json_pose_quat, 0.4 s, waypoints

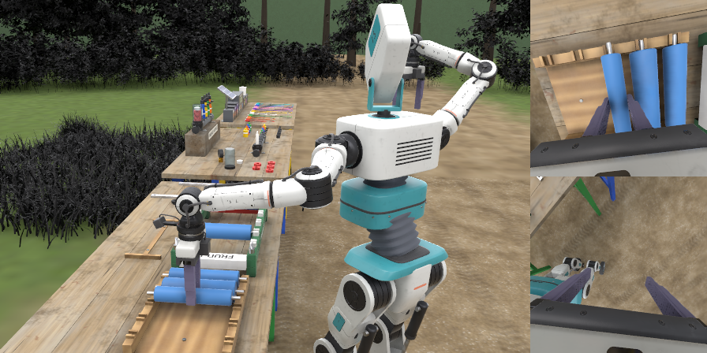R 309 -402 427, 0 0 -100, 0 -100 0, 128. L 22 714 62, 0 0 -100, 77 -64 0, 39. Base. Camera -974 1178 721, 79 -54 -29, -56 -83 1
{"right": {"position": [0.309, -0.402, 0.427], "rotation": [0.000, 1.000, 0.000, 0.000], "gripper": 0.128}, "left": {"position": [0.022, 0.714, 0.062], "rotation": [0.000, 0.904, 0.427, 0.000], "gripper": 0.039}, "base": [0.000, 0.000, 0.000]}

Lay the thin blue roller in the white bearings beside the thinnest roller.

{"right": {"position": [0.309, -0.403, 0.427]}, "left": {"position": [0.056, 0.685, 0.144], "rotation": [0.001, 0.904, 0.427, 0.000], "gripper": 0.000}}
